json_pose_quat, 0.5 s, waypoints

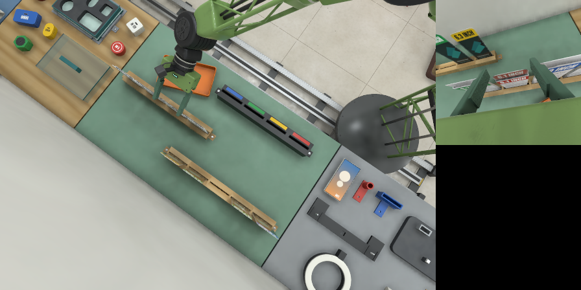R 1124 -39 959, 47 58 -67, 78 -63 0, 83. Base. Camera 981 205 1722, -1 -13 -99, -100 7 0
{"arm": {"position": [1.124, -0.039, 0.959], "rotation": [0.174, -0.825, -0.392, -0.367], "gripper": 0.083}, "base": [0.000, 0.000, 0.000]}

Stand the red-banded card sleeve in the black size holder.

{"arm": {"position": [1.123, -0.041, 0.942], "rotation": [0.173, -0.827, -0.388, -0.368]}}
